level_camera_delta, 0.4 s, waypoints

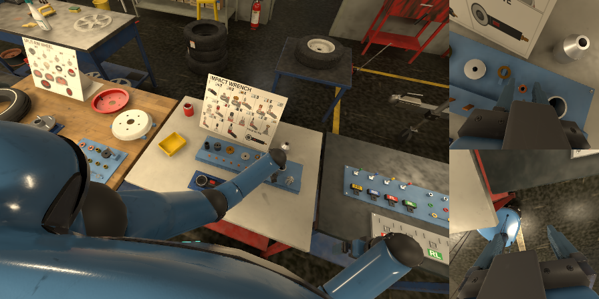R 446 748 52, 0 100 0, 94 0 -34, 94. L 222 816 478, 8 88 47, 99 0 -16, 38. Base. Camera 1708, 1 83 55, 100 -1 0

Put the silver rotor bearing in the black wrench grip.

R500500500 L502517499500500501500 B500500500
